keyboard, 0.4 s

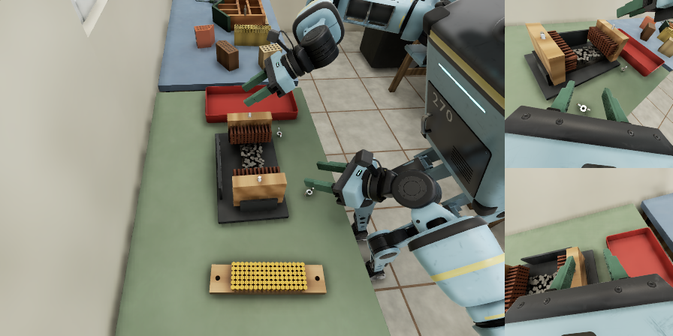R 6 440 582, -79 61 -7, -10 0 100, 53. L 170 499 364, -69 50 52, 60 -2 80, 52. Base. Camera 596, 3 80 60, 100 -4 0

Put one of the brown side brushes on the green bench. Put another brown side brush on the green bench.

R> d3 s22 L> a28 r36 s7 k1 q15 l3
